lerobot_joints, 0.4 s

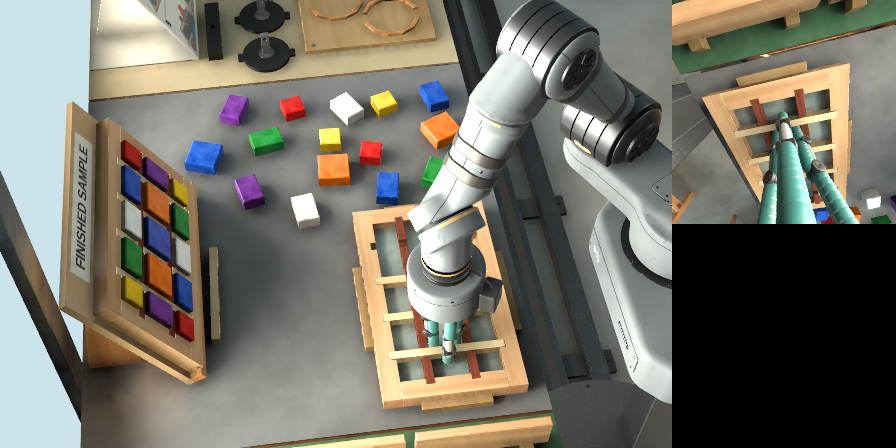R joints 62 -95 28 125 -5 35 -99, 372 29 29, -6 0 -100, 87 50 -5, 19. Torso joints 761. Base. Camera 589 786 1351, -5 -60 -80, -99 12 -2
{"j1.pos": 61.6, "j2.pos": -94.9, "j3.pos": 28.1, "j4.pos": 124.6, "j5.pos": -5.2, "j6.pos": 34.7, "j7.pos": -98.6, "grip.pos": 15, "t1.pos": 761.1, "forward.pos": 0.0, "left.pos": 0.0, "turn_left.pos": 0.0}

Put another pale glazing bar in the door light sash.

{"j1.pos": 61.5, "j2.pos": -94.7, "j3.pos": 28.4, "j4.pos": 124.4, "j5.pos": -5.4, "j6.pos": 34.7, "j7.pos": -98.6, "grip.pos": 27, "t1.pos": 761.0, "forward.pos": 0.0, "left.pos": 0.0, "turn_left.pos": 0.0}
